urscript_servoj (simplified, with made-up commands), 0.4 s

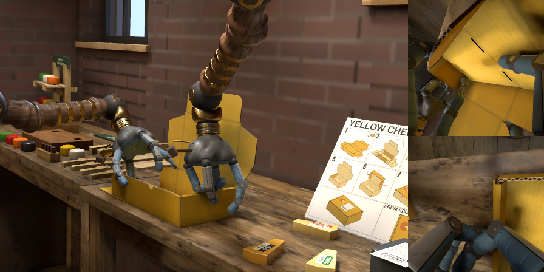R joints 25 77 -127 88 75 -70 31, 605 -167 50, -7 -26 -96, 74 63 -23, 42, tips 0 20 153, -26 1 109, 7 81 177, -44 0 179. L joints 32 11 -25 82 56 -96 -92, 613 128 65, 2 -78 -63, -1 63 -78, 92, tips 0 64 177, 94 -2 180, 0 -47 179, -104 -4 178. Torso joints 542. Base. Camera -274 -1224 452, 61 77 -16, 79 -62 4
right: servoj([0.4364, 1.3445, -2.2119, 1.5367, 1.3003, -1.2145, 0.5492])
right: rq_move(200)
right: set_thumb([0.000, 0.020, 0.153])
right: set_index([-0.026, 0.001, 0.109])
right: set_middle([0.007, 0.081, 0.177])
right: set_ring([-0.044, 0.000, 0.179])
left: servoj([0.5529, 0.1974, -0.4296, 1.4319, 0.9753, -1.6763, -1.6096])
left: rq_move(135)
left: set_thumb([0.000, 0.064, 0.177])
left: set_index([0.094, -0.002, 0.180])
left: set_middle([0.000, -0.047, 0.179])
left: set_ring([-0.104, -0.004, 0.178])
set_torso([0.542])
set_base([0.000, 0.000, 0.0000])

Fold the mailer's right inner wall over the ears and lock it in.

right: servoj([0.4041, 1.3352, -2.2154, 1.5008, 1.3162, -1.2766, 0.6184])
right: rq_move(218)
right: set_thumb([0.001, 0.025, 0.147])
right: set_index([-0.022, -0.003, 0.121])
right: set_middle([0.002, 0.077, 0.178])
right: set_ring([-0.045, 0.000, 0.179])
left: servoj([0.5529, 0.1974, -0.4272, 1.4077, 0.9875, -1.6691, -1.6276])
left: rq_move(98)
left: set_thumb([0.000, 0.093, 0.177])
left: set_index([0.091, -0.003, 0.181])
left: set_middle([0.000, -0.047, 0.178])
left: set_ring([-0.101, -0.005, 0.179])
set_torso([0.541])
set_base([0.000, 0.000, -0.0004])
